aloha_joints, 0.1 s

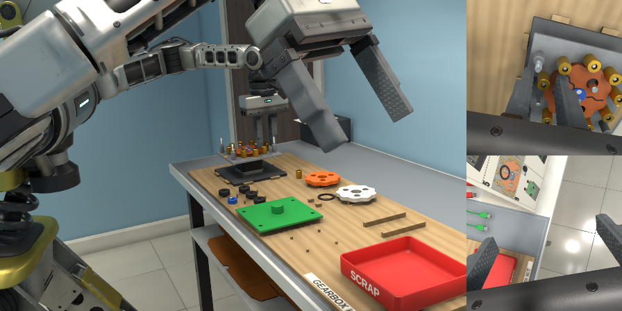R joints 126 70 -96 88 -110 102 -123, 470 -514 289, 37 -41 -83, -74 -67 0, 110. L joints 102 45 -100 92 99 -88 -27, 483 224 87, 0 0 -100, -96 -28 0, 24. Torso joints 303. Base. Camera 328 -906 378, 6 96 -27, 99 -9 -8
[1.786, 0.784, -1.748, 1.610, 1.722, -1.542, -0.473, 0.22, 2.194, 1.226, -1.679, 1.533, -1.918, 1.775, -2.151, 1.00, 0.303, 0.000, 0.000, 0.000]

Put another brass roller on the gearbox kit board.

[1.787, 0.784, -1.747, 1.610, 1.722, -1.543, -0.473, 0.22, 2.194, 1.226, -1.679, 1.533, -1.918, 1.774, -2.151, 1.00, 0.303, 0.000, 0.000, 0.000]
